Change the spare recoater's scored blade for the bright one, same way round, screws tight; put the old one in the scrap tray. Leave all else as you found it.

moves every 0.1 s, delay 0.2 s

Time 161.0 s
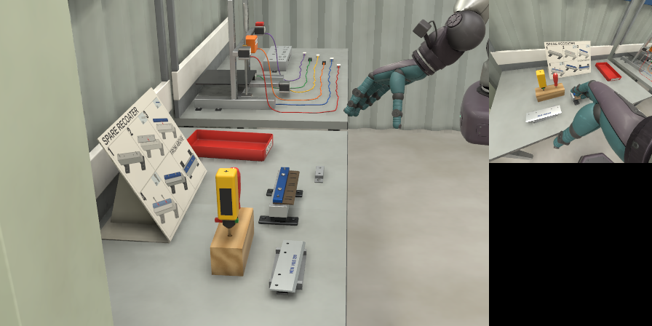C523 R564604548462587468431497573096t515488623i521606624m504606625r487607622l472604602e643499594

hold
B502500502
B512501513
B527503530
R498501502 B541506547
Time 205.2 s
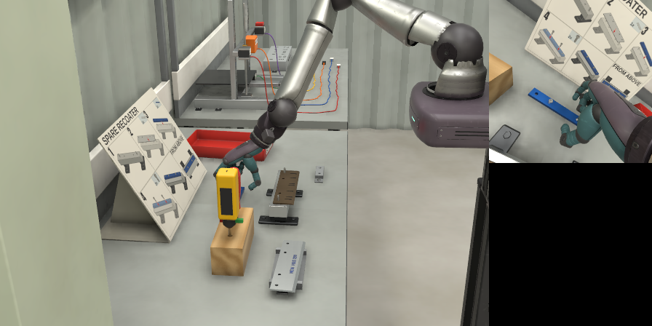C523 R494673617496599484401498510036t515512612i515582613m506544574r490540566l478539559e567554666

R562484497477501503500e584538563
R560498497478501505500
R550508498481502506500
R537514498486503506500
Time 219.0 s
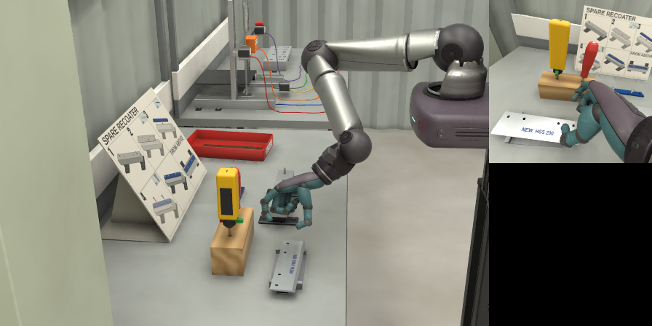C523 R519673547479587456405493531036t515511612i515582613m506543574r490540566l479539559e547601645

R504517480
R503510490497495499500
hold
hold
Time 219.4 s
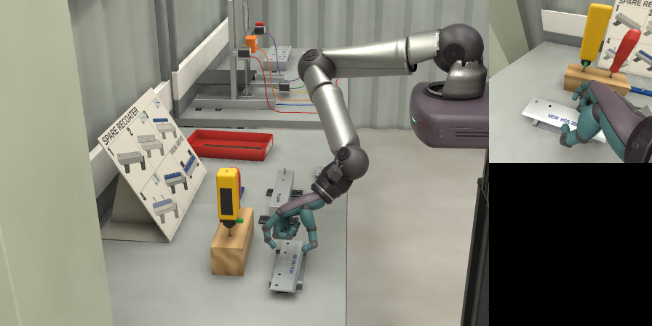C523 R520678538486586451402496520036t515511612i515582613m506543574r490540566l479539559e545604641

hold
hold
hold
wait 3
R501500502
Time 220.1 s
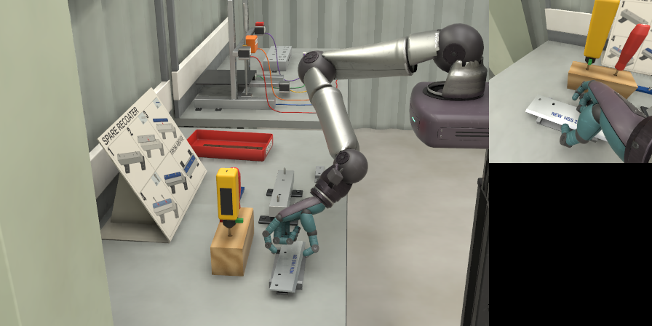C523 R520679538487585449402496519036t515511612i515582613m506543574r490540566l479539559e545604642

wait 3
R501499501
hold
hold
R501505501
R501511501
R501515501
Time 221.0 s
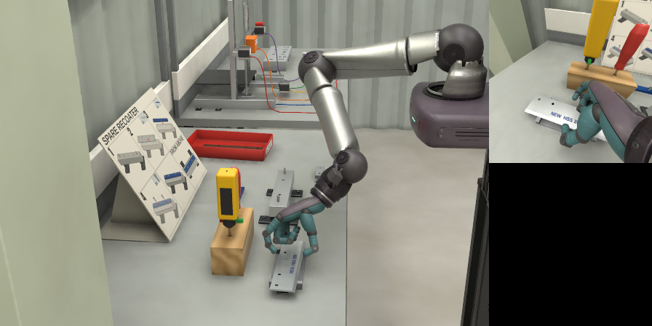C523 R520679538487585449402496519036t515511612i515582613m506543574r490540566l479539559e546604642

R501515501e502510499
R501512500e502510498
R501509500e502508500
R501506501e501504500
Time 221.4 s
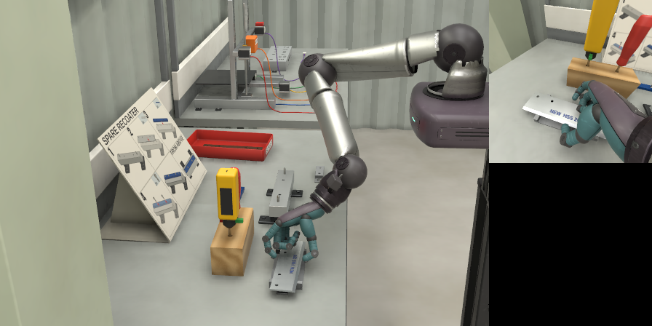C523 R520684538487585449402496519036t515511612i515582613m506543574r490540566l479539559e546607641

R501503501e501503500
Re501502501
hold
hold
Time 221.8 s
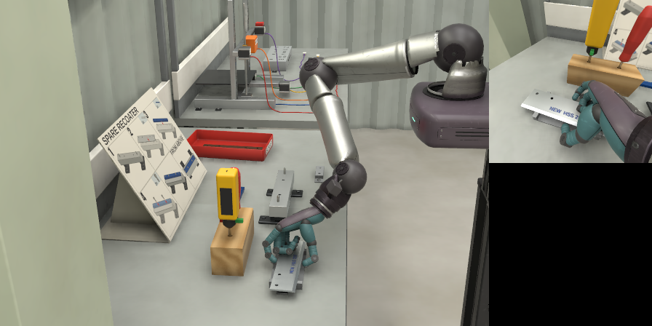C523 R520686538487585449402496519036t515511612i515582613m506543574r490540566l479539559e546608641

Rt501505495i501496495
hold
Rt501504495i501496495
Rt500504498i500496498
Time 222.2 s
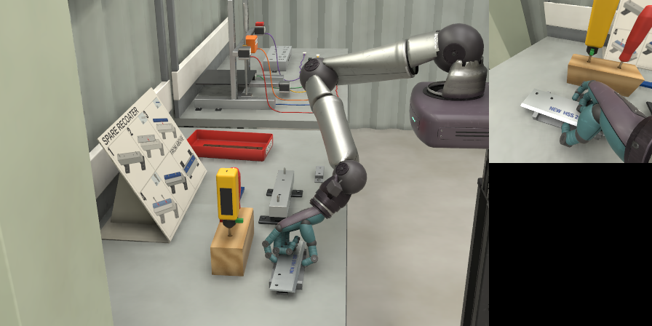C523 R520686538487585449402496519031t516515609i516578609m506543574r490540566l479539559e547609641

Rt501505499
Rt500502499
Rt500506499i500494499m500500498r500500498l500500499
Rt500509498i501491497m500500497r500500497l500500497
R501499501500500500500i501490497m500500497l501500497
R501496501t501510498m500500497r500500497
R501492501m500500497r500500497l501501498
R502486502m500500497l500500498
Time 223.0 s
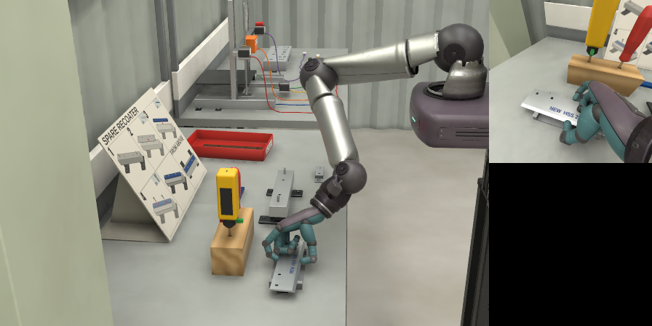C523 R520686538487585450402496519029t516517607i516578608m506544571r490540563l479539556e547608641

R503479505t500510497m500500497r500500497l500500498
R506474515m500500497l500500498
R509470527m500500497r500501497l500501498e509476529
R512469543500499500500e519471545
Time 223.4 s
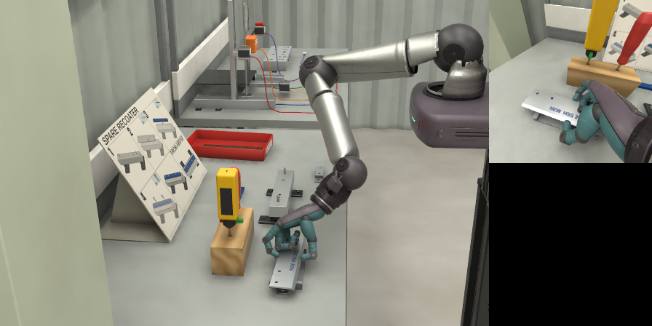C523 R521681540487585450402496519029t516517608i516578608m506544567r490540560l479540554e546605643

R514470555i502489497m500501497r500501498l500501498
R513473564
R511476568
R509480571r500501499l500501499e553456560
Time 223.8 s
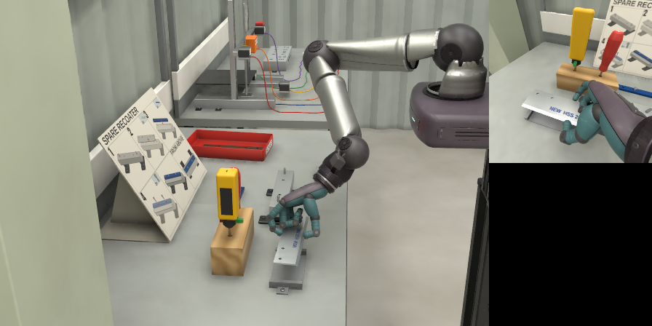C523 R524672555487585450402496518029t516517608i516578608m506544563r490541557l478541552e554594658

R506483572e560457557
R504486574500499500500e567458552
R502489574r500501499
R500492574
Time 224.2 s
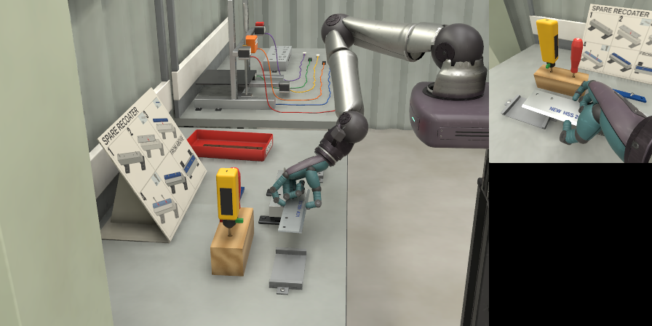C523 R526666574487585449402496518029t516517608i516578608m506545563r490542557l478542551e571581677

R497496573500499500500
R495500569
R495504562500498500500
R495507549
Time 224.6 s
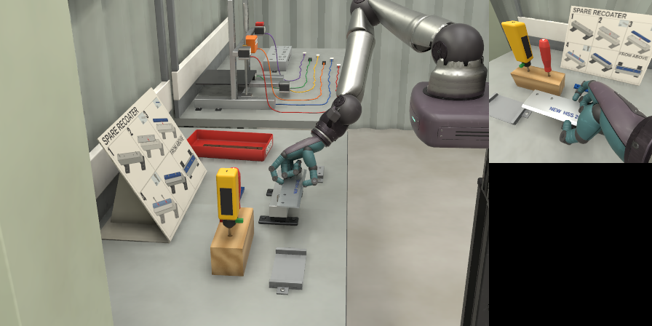C523 R526665600488585449402496517029t516517608i516578608m506545563r490543556l478542551e592570687

R496509535500498500500
R498507520
R499504510
hold
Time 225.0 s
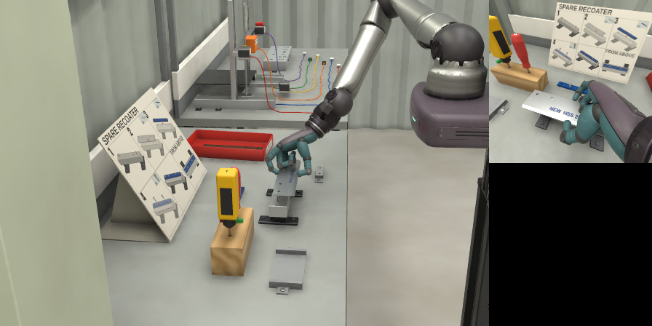C523 R524667613489585449401496515029t516517608i516578608m506545563r490543556l478542551e602570690

hold
R501499500
hold
hold
hold
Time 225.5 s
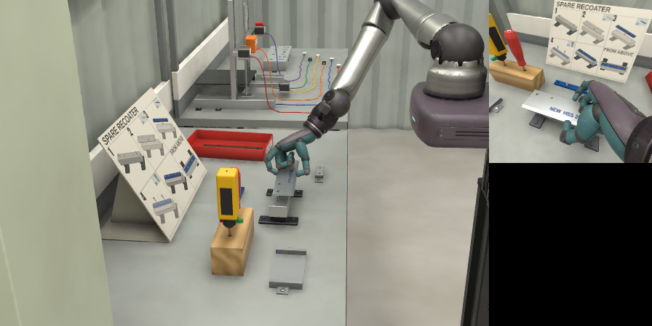C523 R524668615489585449401496515029t516517608i516578608m506545563r490543556l478542551e602570690

R501499499
R501499498
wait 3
R502501499499500500500
R502503500498500500500
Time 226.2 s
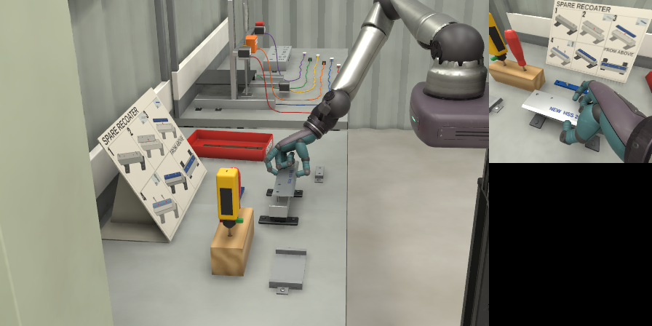C523 R524668614489585449401496515029t516517608i516578608m506545563r490543556l478542551e602570690

R502504500497500501500
R502505500497500501500
R502505500
R501505500
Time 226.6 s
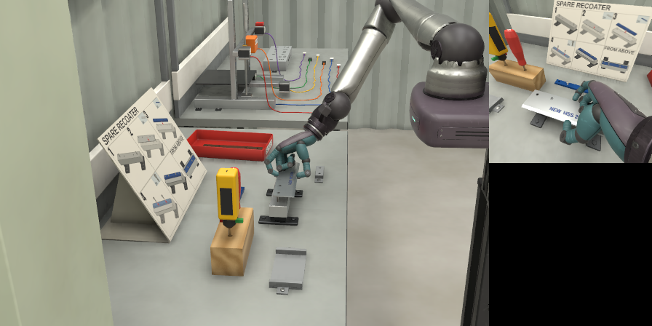C523 R524669614489584447401496515029t516517608i516578608m506545563r490543556l478542551e604574691

R501503500499500500500
R501502499
hold
hold
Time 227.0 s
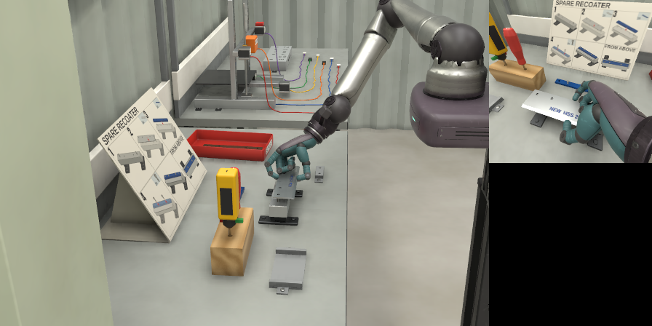C523 R524671614489583445401496515029t516517608i516578608m506545563r490543556l478542551e605577691

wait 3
R501501500
R501503500501500500500
R501505500
R501506499
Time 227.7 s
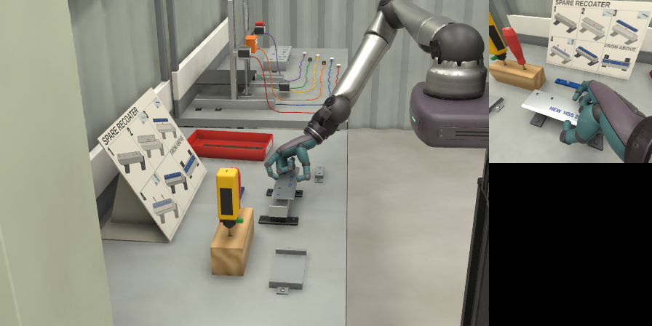C523 R524672614488583445401496515029t516517608i516578608m506545563r490543556l478542551e605577691

R501507499
R501507499
hold
R501502500
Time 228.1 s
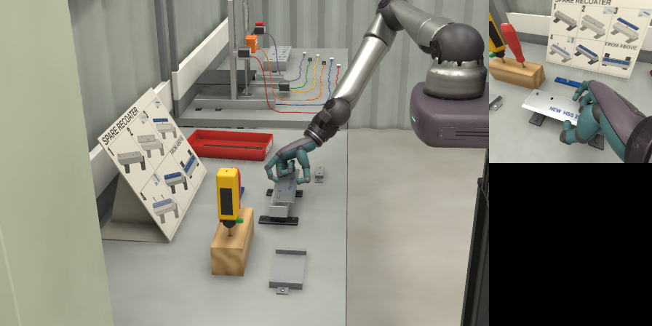C523 R524674614488583446401496515029t516517608i516578608m506545563r490542556l478542551e604579692

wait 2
R501501499t500507498i501492497
Rt500502499i500497499
R501500499t500499500i500501502
Rt499497502i499503506
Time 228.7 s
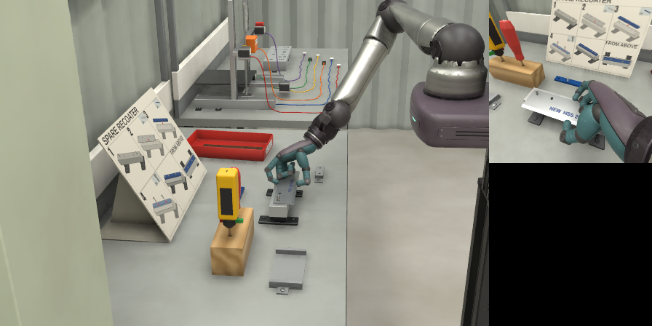C523 R524675614488583446401496515029t516517607i516578608m506545563r490542556l478542551e604580692

Rt499496503i500502506
Rt499496503i500503505
Ri499505504
R501501498i499506504
R500500498
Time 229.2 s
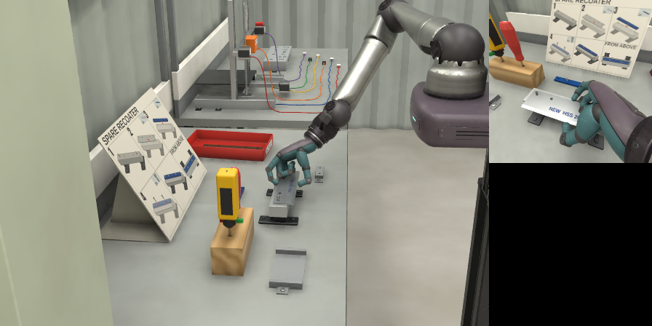C523 R524674615488583446401495515034t515512611i517579614m506545563r490542556l478542551e605580692

R500496498i499506503
R499492499i499506503
R498485499501499499500i499506502
R496478500503499498500t500498502i499500499m500500502r500499502l500499501
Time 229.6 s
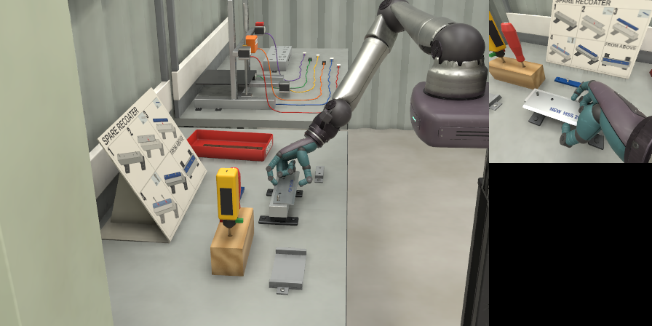C523 R524673614488583446401496515037t515512611i516584617m506545563r490542556l478542551e605579691

R488473502507499497500t500499502i500497496m500499506r500497503l501497503e475450485
R478472504510500497500i500496496r500498506l500499504e462438474
R465477506514500497500m500500506r500499504l500499503e447434460
R455485507518500497500m500500506r500500503l501499505e436436447
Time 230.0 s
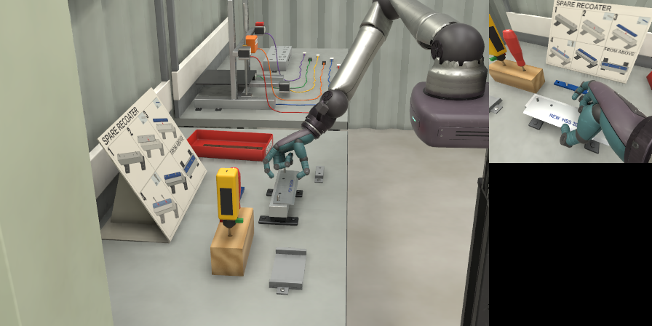C523 R520665616491587452401498514036t515511613i515582614m506544568r490540560l478540554e598565688

R448497505520500497500r500500502l501499504e428448437
R445509504522501497500m500500503r500500502l501500504e426463430
R446522501523501498500r500500502l500500502
R450533500523501498500r500500502
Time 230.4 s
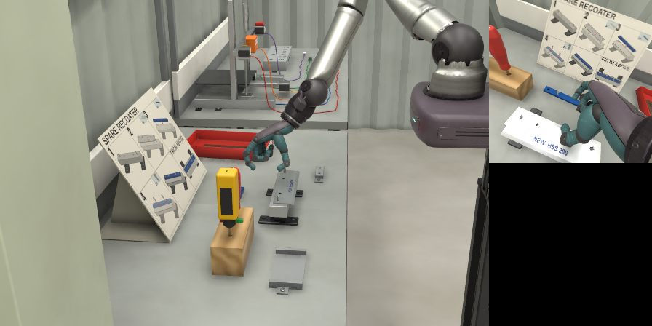C523 R506665618495595469401499514036t515511613i515582613m506544574r490540563l479539558e576548670

R459539498521501499500r500500502l500500501
R468541498518501499500
R480536498514501500500r500500501
R489529499510501500500
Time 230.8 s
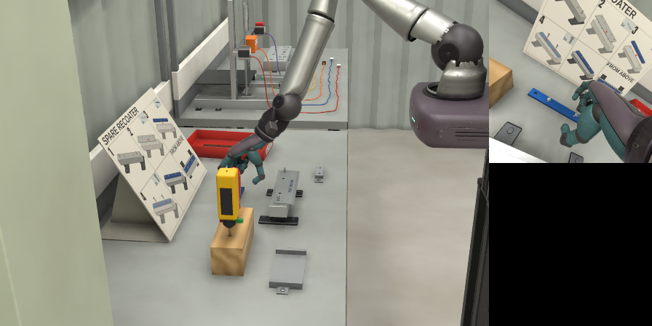C523 R491676619497600491401498515036t515511613i515582613m506544574r490540565l479539560e556549649

R495518499
hold
R500504500502500501500
hold
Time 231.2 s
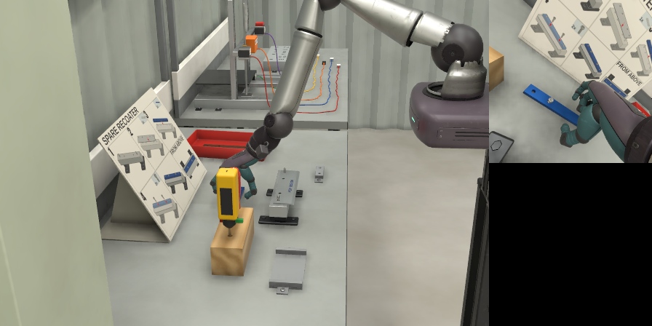C523 R488684619497600500401497515036t515511613i515582613m506544574r490540566l479539560e550554642

hold
R501500500500500500500
hold
hold
R501499501
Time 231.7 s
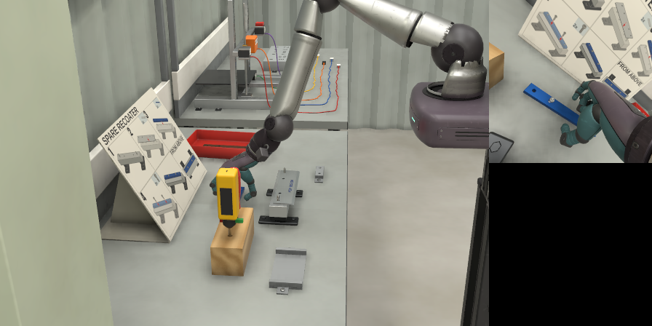C523 R488685619496600501401496515036t515511613i515582613m506544574r490540566l479539560e549555642

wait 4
R501499501
hold
hold
R501506500500501500500t502511493i502490494
R501512500500502500500t500502500i500498500
R501516500t500504499i500496499m500500498r500501498l500500498
R501515500500502500500t500500497i500500497m500500501r500500501l501500500
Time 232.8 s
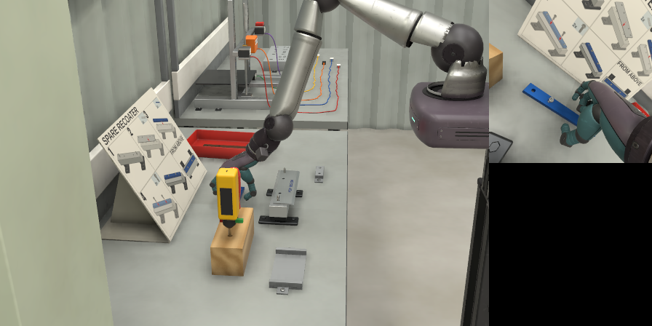C523 R488685619497600501401496515028t516517610i516576610m506544574r490540566l479539560e549556642

R501513500t501506495i501495495m500500501r500500501
R501510500t500499500i500502500m500500501l500500501
Rt501506498i501495498m500500498r500501498l500500498
R501503500t500499499i500498499m500499500r499500500l499500500
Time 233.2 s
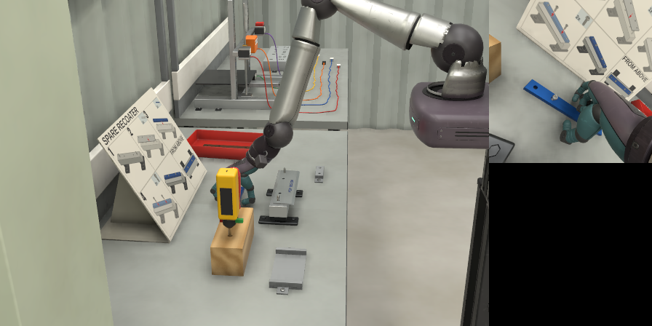C523 R488690619497600501402497517024t516520607i517574608m506544574r490540566l479539560e547560642

Rt501503498i501494497m500500499r500500499l500500499
Rt501506499i501493498m500500497r500500497l500500498
Rt501508499i501493498m500500497r500500497l501501497
Rt501508499i501494499m500500497r500500497
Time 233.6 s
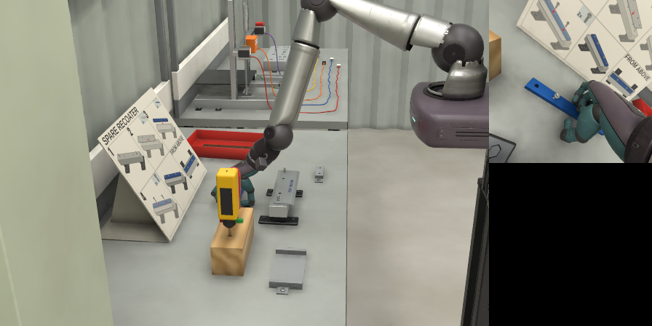C523 R488691619497600501402497518020t516522605i517569606m506544573r490540564l478539558e547561642

Rt501502502i499502502m500500503r500500503l500500503
Rt500501502i499502502
Rt500498502i500499501m500500502r500500502l500500502
Rt501503499i501492498m500500497r500500497l501500497
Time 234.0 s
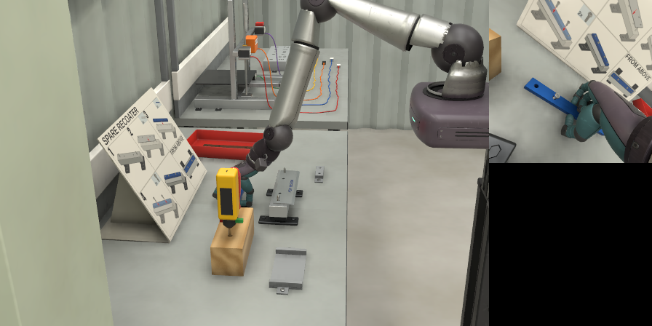C523 R488691619497600501402497517012t517528605i517566606m506543572r490540564l479539558e547561642

Rt501506498i502490497r500500497l501500497
R501498500t501506499m500500497r500500497
R501493500t501507499i501492498m500500497r500500497l500500498e503496504
R501487500t501507498m500500497l500500498e504490502
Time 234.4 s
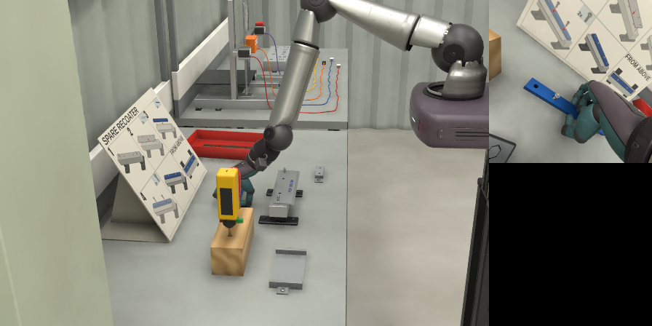C523 R488691619497600501402497517010t517528605i518564607m506543570r490540562l479539557e547561642

R503479500t501508497i501491497m500500497r500500497l500501498
R509469500m500500497r500501497l501501498
R517461498
R527454497i502490495m500500497r500501498l500501498
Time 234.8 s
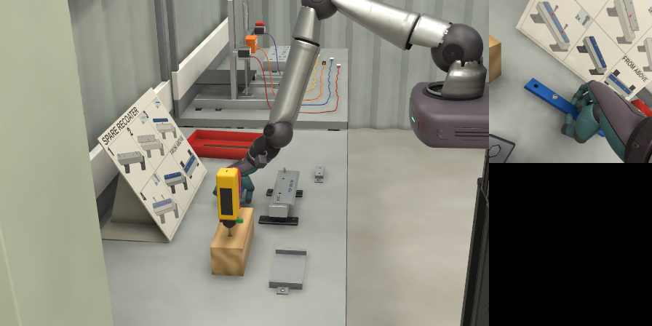C523 R489687619497600501402497517009t518529606i518563608m506543567r490540559l479540554e549556642

R537450495500499500500
R548454494
R555463493t500508496m500502499r499501499l500501499e530462508
R557478493500499500500e524478513
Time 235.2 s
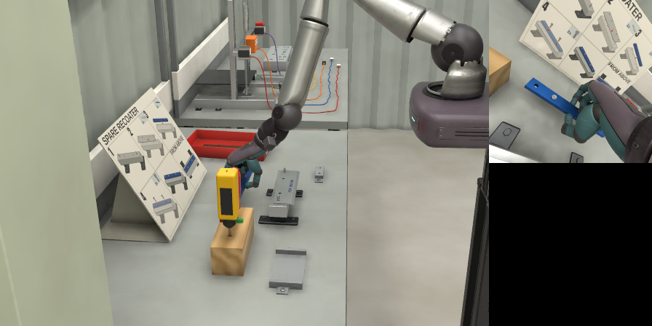C523 R497673618496600501402496517009t518529607i518563608m506543563r491541557l479541552e556541642

R554493492e515493515
R544505494499498500500e506505514
R531511495e499512512
R519510497e497511509
